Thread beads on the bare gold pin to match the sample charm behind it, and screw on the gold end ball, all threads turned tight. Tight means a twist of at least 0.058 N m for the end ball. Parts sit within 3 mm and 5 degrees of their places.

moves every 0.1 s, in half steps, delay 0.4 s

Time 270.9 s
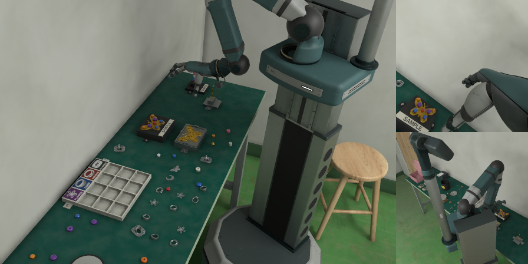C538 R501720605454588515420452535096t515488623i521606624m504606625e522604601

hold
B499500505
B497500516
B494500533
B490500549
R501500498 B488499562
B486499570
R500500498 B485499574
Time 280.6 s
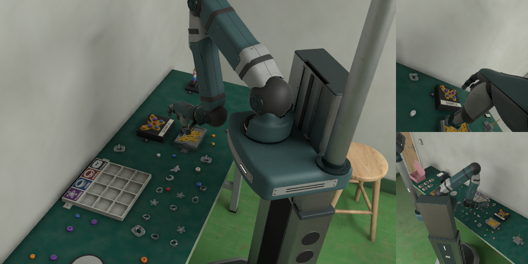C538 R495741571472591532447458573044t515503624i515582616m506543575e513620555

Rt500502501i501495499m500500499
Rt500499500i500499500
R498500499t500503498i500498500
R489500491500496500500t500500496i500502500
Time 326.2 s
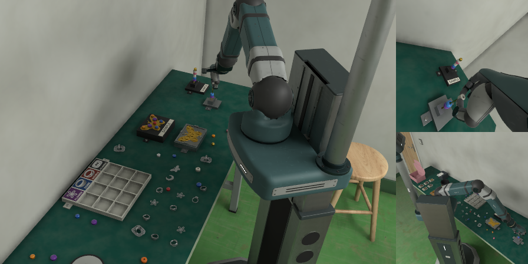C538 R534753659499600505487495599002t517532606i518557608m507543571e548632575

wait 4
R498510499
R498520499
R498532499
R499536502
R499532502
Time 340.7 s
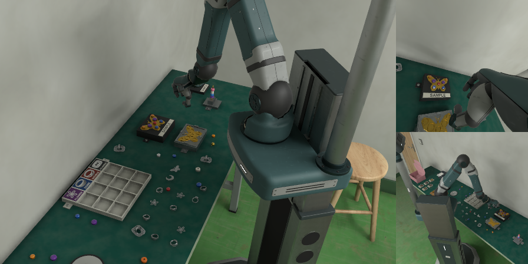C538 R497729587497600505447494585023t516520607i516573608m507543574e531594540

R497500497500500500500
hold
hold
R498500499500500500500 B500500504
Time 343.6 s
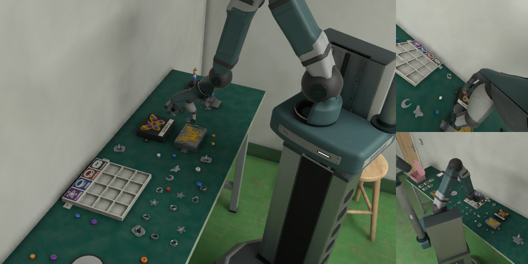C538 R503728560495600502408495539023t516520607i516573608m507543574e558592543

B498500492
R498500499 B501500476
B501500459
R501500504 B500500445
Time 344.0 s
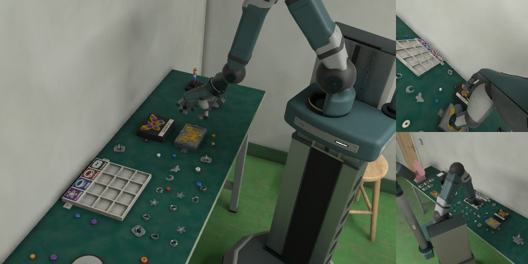C538 R510728564495600502406495533023t516520607i516573608m507543574e565592548

R501500502 B500500434
B500500428
B500500427
B500500432
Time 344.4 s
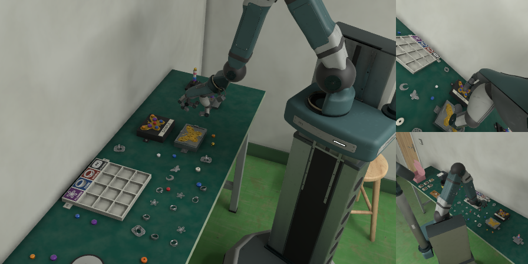C538 R512728573495600502409495541023t516520607i516573608m507543574e566592554

B500500440
B500500452
B500500468
R500500500 B500500485
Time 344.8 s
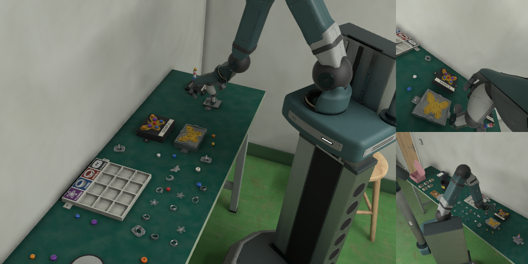C538 R520728594496600503419495558023t516520607i516573608m507543574e569592565

R499500498
hold
hold
hold
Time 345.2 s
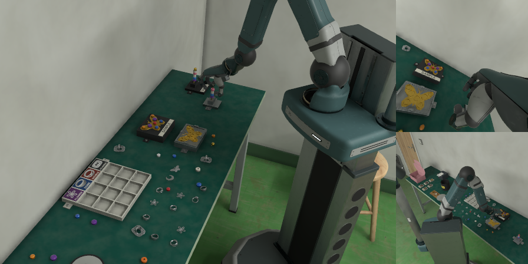C538 R527728607496600504427495568023t516520607i516573608m507543574e572592570

R498506488500498500500
R495512471500494500500
R490524446500488500500
R485534427500482500500
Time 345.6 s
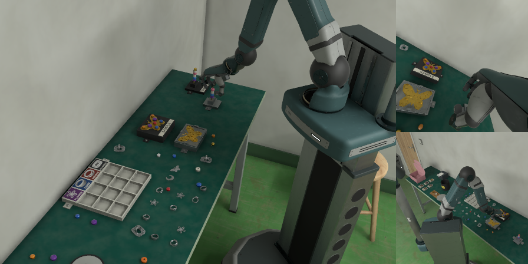C538 R527728606496600504427495568023t516520607i516573608m507543574e572592570

R483542411500476500500
R481546403500474500500
R481548397500472500500
R480546398498472501500
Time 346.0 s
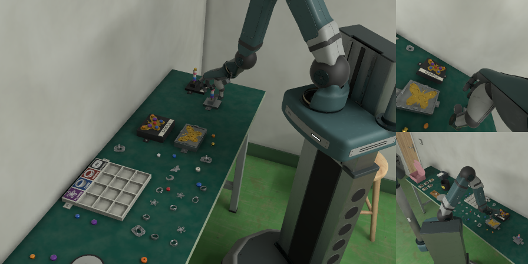C538 R526731599496600503423495563023t516520607i516573608m507543574e567595569

R478546397498472501500
R480548395498470501500
R481554400500470500500
R482562407500472500500
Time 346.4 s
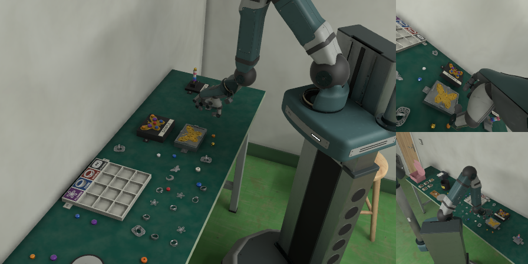C538 R523741580496600503412495548023t516520607i516573608m507543574e554603565

R483572421498476501500
R488576438498482501500
R492572458498488501500
R496562475
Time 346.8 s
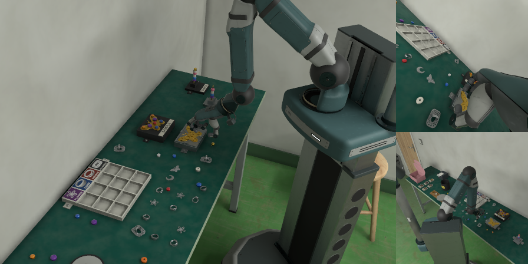C538 R519751560495600502404495529023t516520607i516573608m507543574e540614556

R498544488
R501528494500498500500
R500514497
R500504500500500500500
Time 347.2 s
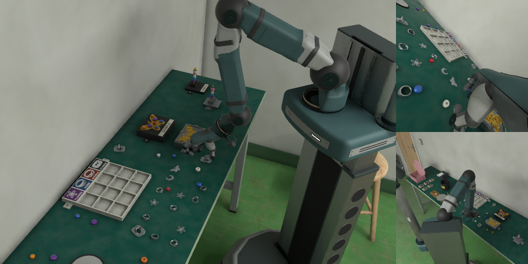C538 R517766549495600501402494518023t516520607i516573608m507543574e530630550

hold
hold
R500500500
hold
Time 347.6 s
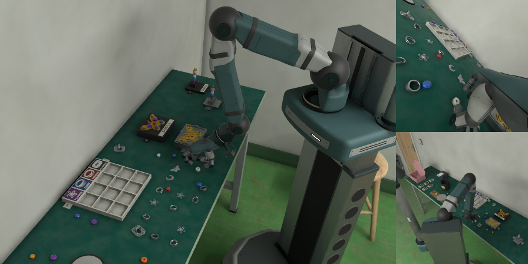C538 R517771548495600501402494517023t516520607i516573608m507543574e529635550

hold
R501510502
R500520503
R500526503
R500522503
R501516502
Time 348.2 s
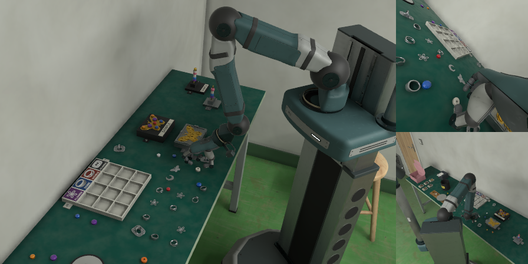C538 R517772548495600501402494517023t516520607i516573608m507543574e529635550

R498510501
hold
R500504500499500498500
hold
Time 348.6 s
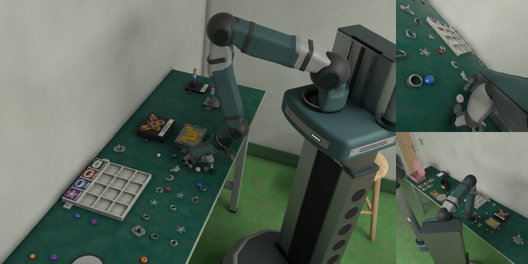C538 R517776549495600501402495517023t516520607i516573608m507543574e527640551

R500502500
hold
hold
Rt501504500i501495500
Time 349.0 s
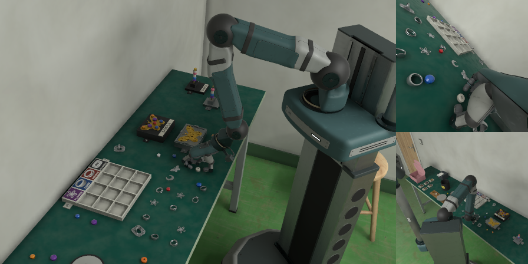C538 R517777549496600501402495517023t516520606i516573608m507543574e527640551

Rt501505500
Ri501495500
Ri500495500
Rt500502500i500495500
Rt500502500i500495500
Rt500503500i500495500
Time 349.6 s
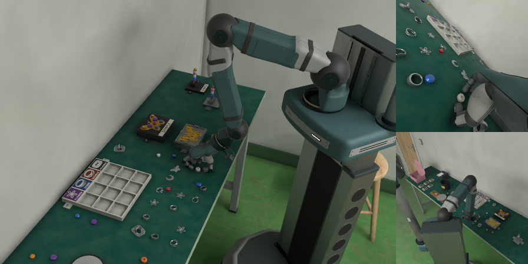C538 R517777549496600501402495517017t517524606i517568608m507543574e527640551

Rt501504500i501495500
Rt501504501i501495500
Rt501504501i501495500
Rt500500501i500499500
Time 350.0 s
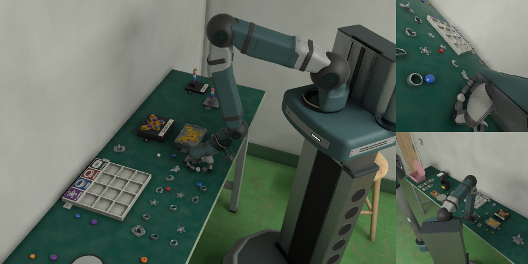C538 R517777549495600501402495517011t517526606i518562608m507543574e527640551

Rt500500499i500500499m500500499
hold
Rm500500498
hold
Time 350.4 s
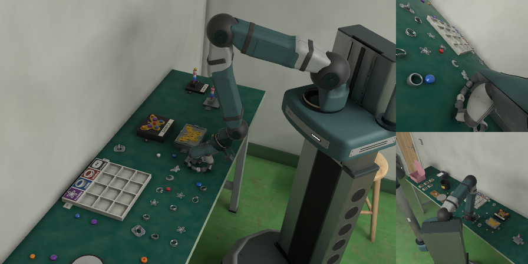C538 R517777549495600501402495517006t518529607i519559608m507543574e527640551

Rt500500501i500499500
hold
hold
hold
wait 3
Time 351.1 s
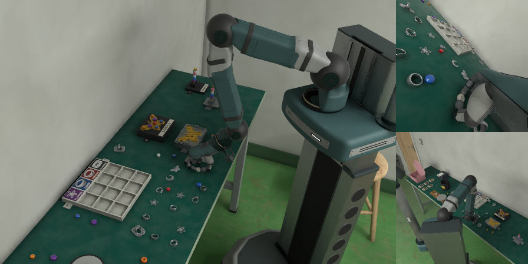C538 R517777549495600501402495517007t517529606i518559608m507543572e527640551

R500486500
R500466503
R499438508500502500500t500501499
R502418519500506500500
R507412543500514500500
R511420568500522500500i500498500
R514442591500528500500
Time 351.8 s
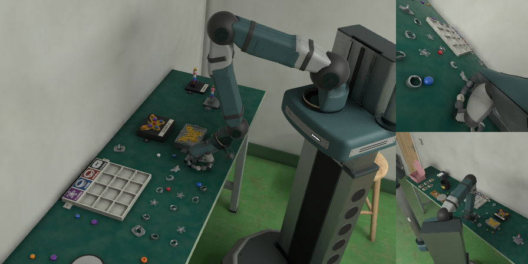C538 R517773549495600501402495518007t517529607i518559608m507543572e530633551

R516466606500532500500
R518484614500532500500i500499499
R519490619502532499500
R520492620502532499500
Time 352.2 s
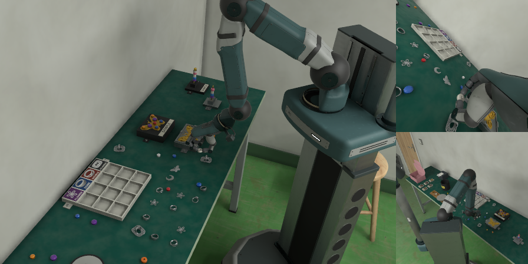C538 R518756559495600501404495529007t517529606i518559608m507543572e540616559

R520492620501530502500
R519494619501530502500
R519494619500528500500
R520492620502526499500
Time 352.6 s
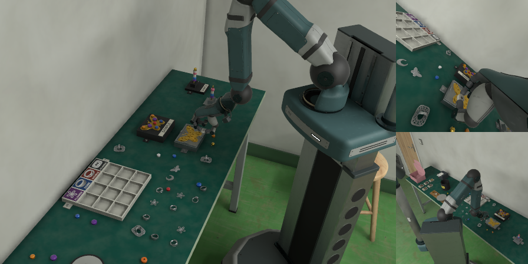C538 R521752582496600502413495550007t518529606i518559608m507543572e549612572

R521492619502524499500
R522494616502522499500
R520494617500522500500
R520492617501520502500
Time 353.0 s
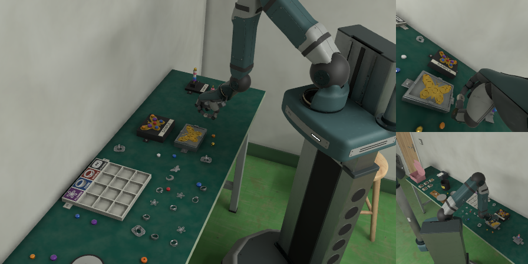C538 R524751605496600503425495567007t518529606i518559608m507543572e558612583

R522492616503518500500
R521492612502516499500
R518494606500516500500
R516494593500514500500
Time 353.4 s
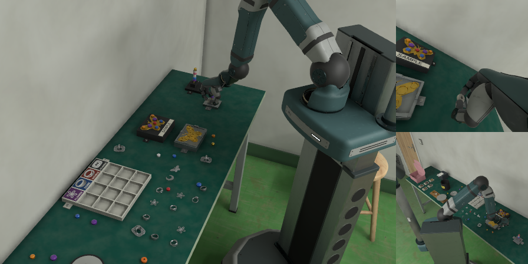C538 R528749629497600503437496578007t518529606i518559608m507543572e565613591

R515496573500510500500
R511496552503506500500
R506496533503504500500
R505498516
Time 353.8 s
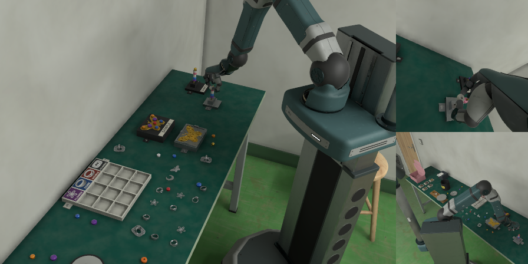C538 R531748651497600504447495584007t518529606i518559608m507543572e570616598

hold
hold
R500500500
hold
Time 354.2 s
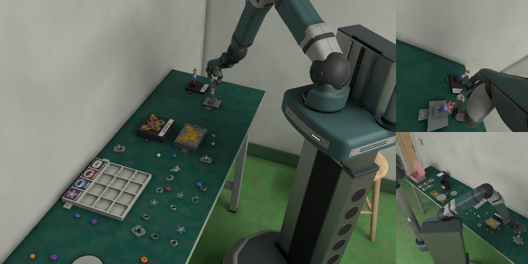C538 R533747661497600504450495587007t518529606i518559608m507543572e572618600

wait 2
R501508494
R500516490
R500522490
R501520494500500500500
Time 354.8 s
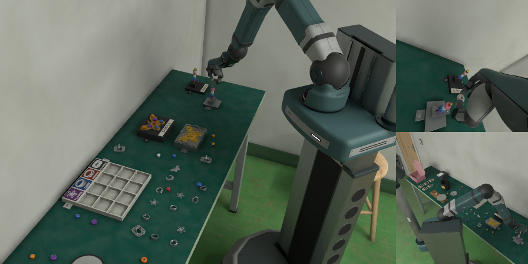C538 R533747661497600505450495587007t518529606i518559608m507543572e572618600

R500518497
R502512499
R500508500
R500508500
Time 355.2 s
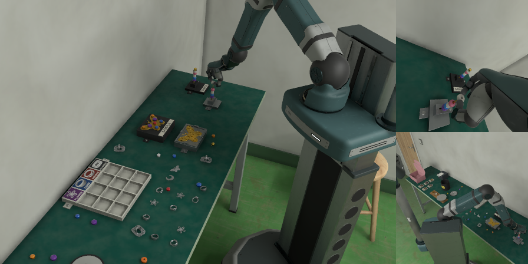C538 R533751659497600505450495587007t518529606i518559608m507543572e571621601

hold
hold
hold
hold
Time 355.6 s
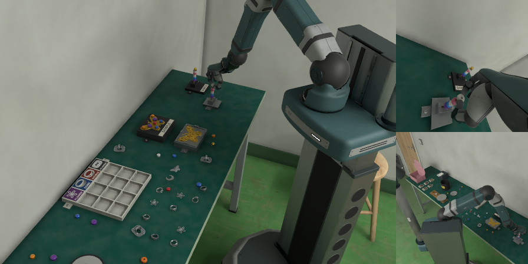C538 R533753659497600504450495587007t518529606i518559608m507543572e571622602

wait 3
R500504500
R500510500
R500512500
R500508500
R500504500
hold
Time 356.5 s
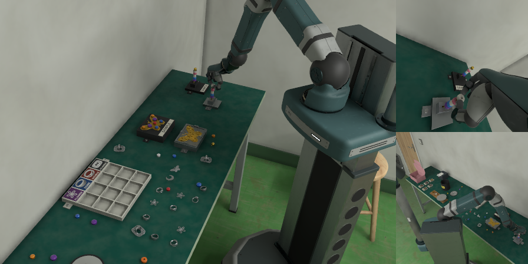C538 R533754659497600504450495587007t518529606i518559608m507543572e570623602

hold
hold
hold
Ri500499500
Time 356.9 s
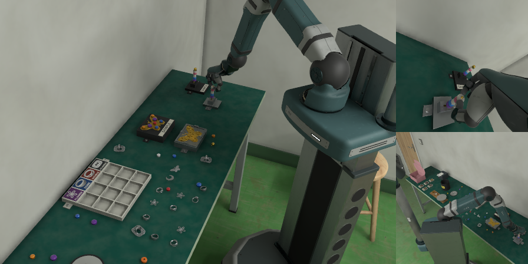C538 R533756659497600504450495587007t518529606i518559608m507543572e570624603

Rt500498500i500502500
Rt499495501i499505500
Rt499490501i499514499m500500501
Rt499492500i499512499
Rt500497500i499507500m500500502
Rt500501500
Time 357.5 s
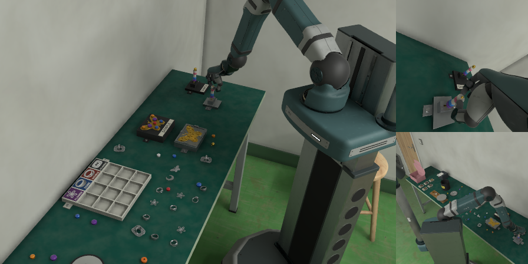C538 R533756659497600504450495587010t517527606i518561608m507543572e570624603

R499492498
R499478498
R499466486500498500500
R500462459500496500500
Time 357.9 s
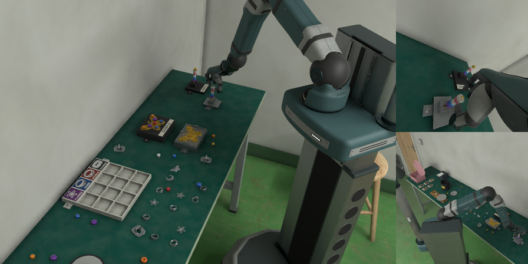C538 R533756659497600504450495587022t517521607i517572608m507543574e570624603

R499472429500492500500
R497492404500488500500
R496508393499486498500
R497514387499486498500
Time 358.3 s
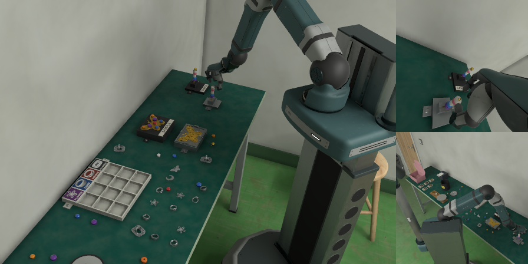C538 R533750656497600505449495586021t517522607i517572608m507543574e571619600

R497512387500484500500
R497512384500484500500
R495512386498482501500
R495514386497480500500
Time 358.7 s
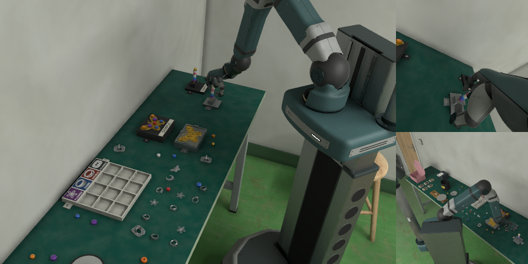C538 R533750635497600504441495581021t517522607i517572608m507543574e567614594

R495516386499478498500
R495522389500478500500
R494534397498478501500
R494552410498480501500
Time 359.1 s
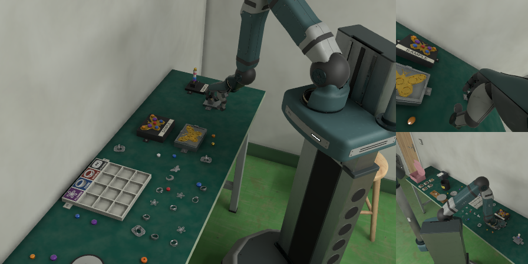C538 R533752612497600504432495573021t517522607i517572608m507543574e561613588

R494562433498484501500
R497564458500490500500
R499554480
R500538490
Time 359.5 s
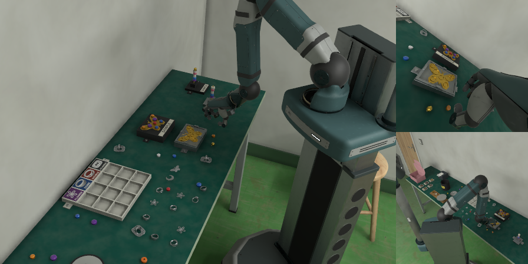C538 R532759592496600504421495562021t517522607i517572608m507543574e550621583

R497522497
R499508498500500500500
hold
hold
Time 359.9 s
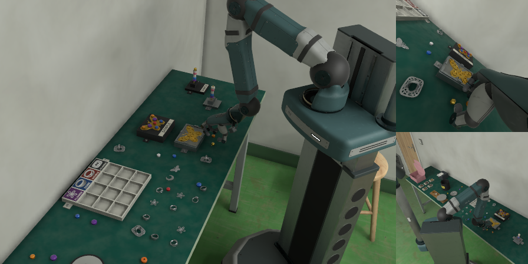C538 R532770586496600503419495558021t517522607i517572608m507543574e543633583

R500500500
hold
hold
hold
R500510500t501505500i501495500
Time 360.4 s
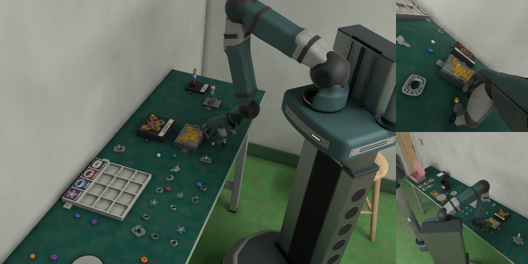C538 R532771586496600503419495558021t517522607i517572608m507543574e543635583

R500518500
R500522500i501495500
R500520500t500502500i500495500
R500516500i500495500
R498510501t500502500i501495500
R498506501t500503500i501495500
Rt500504500i500495500
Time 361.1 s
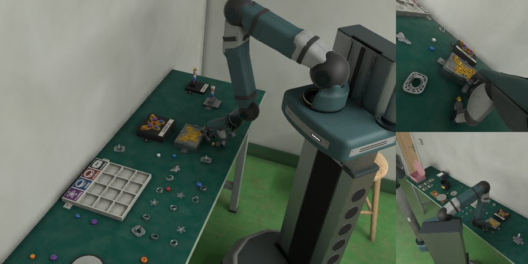C538 R532775586496600503419495558013t518526607i518567608m507543574e542639584

Rt500504500i500495500
Rt500504500i500495500
Rt500502500i500499500
Rt500500499i500499499m500501499
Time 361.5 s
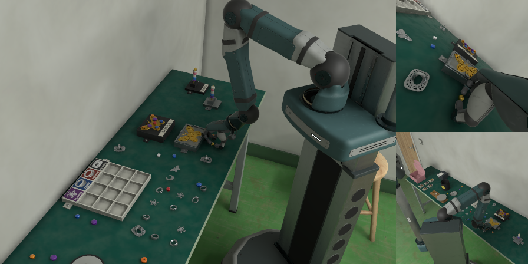C538 R532776586495600503419494558007t517529607i518560608m507543574e541640584

Rm500500498
Rt501502499i501497499m500500497
hold
hold
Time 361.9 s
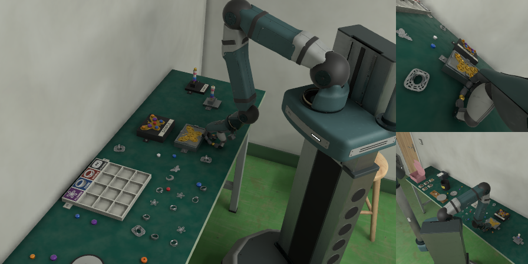C538 R532777586496600503419495558003t517532607i518557609m507543574e541640584

R500486500m500500498
R500468500
R501442507499502498500
R501422517500504500500
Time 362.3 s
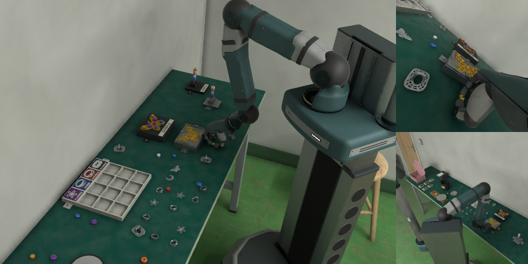C538 R532777586496600503419495558003t518532607i519557609m507543571e541640584

R500414538500510500500
R501420561500514500500
R502438586500520500500
R503458600500522500500
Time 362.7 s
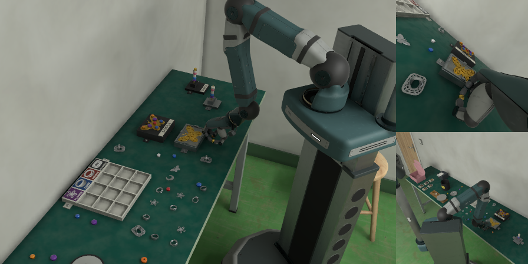C538 R532768587496600503419495559003t518532607i519557609m507543569e545628583

R504476610500522500500
R504484613500520500500
R505488614500520500500
R505488614500518500500
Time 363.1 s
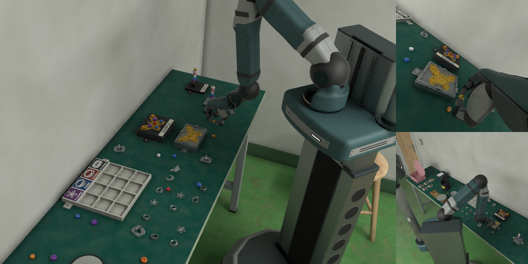C538 R532754600496600503426495567003t518532607i519557609m507543569e557614585

R506490613502516499500
R505490611502516499500
R505490609500514500500
R505490601500512500500
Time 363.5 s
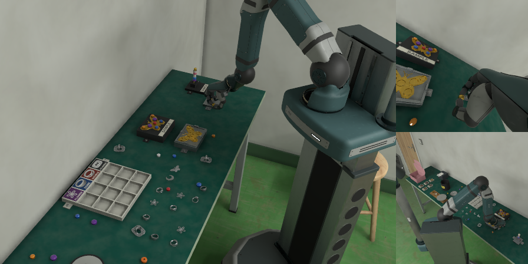C538 R532750623497600504437495577003t518532607i519557609m507543569e565612591

R505490586503510500500
R504492569503508500500
R505494547
R502496532500504500500
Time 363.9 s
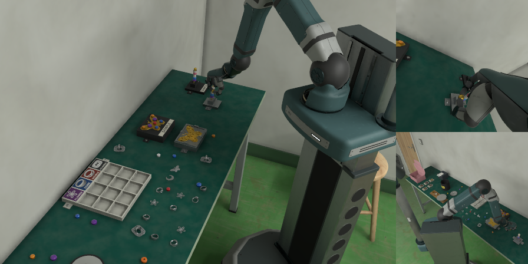C538 R533748645497600504445496584003t518532607i519557609m507543569e570615596

hold
hold
hold
hold
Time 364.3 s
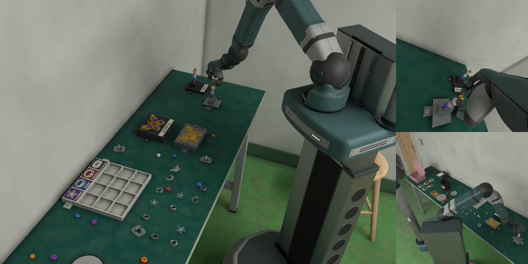C538 R533747658498600504449495586003t518532607i519557609m507543569e572617599

hold
hold
R500500500i500496498
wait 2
R500510500
